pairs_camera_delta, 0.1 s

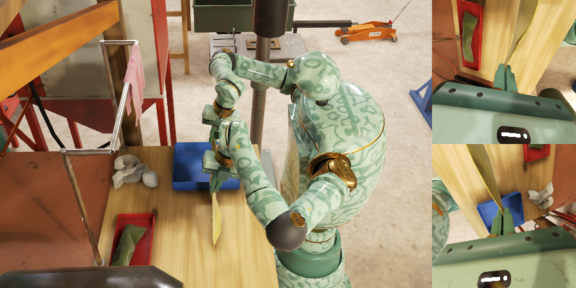R -10 -15 1413, -25 73 64, -97 -18 -17, 2. L -5 127 1254, -25 72 65, 97 18 17, 2. Base. Camera 1235, 0 -75 -66

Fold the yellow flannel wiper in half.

R: position x=-13 y=+6 z=+6 rotation rx=+0.0 ry=-0.3 rz=+0.4 grip=-2 | L: position x=-14 y=+6 z=+6 rotation rx=+0.0 ry=-0.1 rz=+0.1 grip=-2 | base forward=+0 left=+0 turn_left=+0.0
